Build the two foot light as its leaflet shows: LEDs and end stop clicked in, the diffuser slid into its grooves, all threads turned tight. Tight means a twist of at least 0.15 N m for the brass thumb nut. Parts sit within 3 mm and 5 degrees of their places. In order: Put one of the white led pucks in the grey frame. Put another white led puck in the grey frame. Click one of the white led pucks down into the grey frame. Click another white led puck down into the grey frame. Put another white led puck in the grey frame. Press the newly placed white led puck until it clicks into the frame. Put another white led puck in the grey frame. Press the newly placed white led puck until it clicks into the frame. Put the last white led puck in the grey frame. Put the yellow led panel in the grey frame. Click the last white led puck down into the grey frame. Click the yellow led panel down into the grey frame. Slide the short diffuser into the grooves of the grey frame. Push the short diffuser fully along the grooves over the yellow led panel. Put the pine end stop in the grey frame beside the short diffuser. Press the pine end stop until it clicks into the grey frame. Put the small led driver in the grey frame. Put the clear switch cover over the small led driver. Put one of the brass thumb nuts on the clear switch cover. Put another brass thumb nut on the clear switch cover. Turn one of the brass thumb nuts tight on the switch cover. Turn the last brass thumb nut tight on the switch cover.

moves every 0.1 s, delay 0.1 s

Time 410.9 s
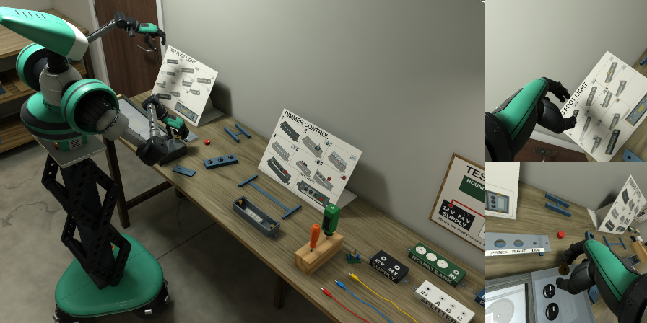C538 R430817698500600500600500509037t515520625i524572625m506573625r490541565l478540557e421773611 L400743789524594525412532466040t515481624i523426625m506426626r490460566l478461560e294740746

R501498500500456500500e524483465
R501499499500449500500l500499501
R500499499501447500500
R499500499501447500500e524473471
R500499500501448500500
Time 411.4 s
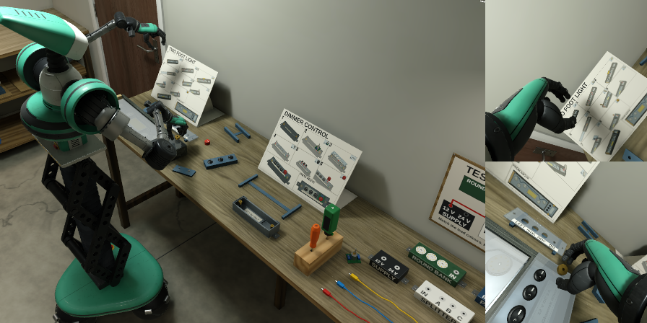C538 R430816698500600499565501576037t515520625i523573625m506573625r490541566l478539560e432764595 L401743788524594526412532466040t515481624i523426625m506426626r490460566l478461560e294739746

R501499500500451501500
R501499501500454501500e517472501
R501499501501456501500e517470510
R502499500501457501500e514473516
R502499500501458501500
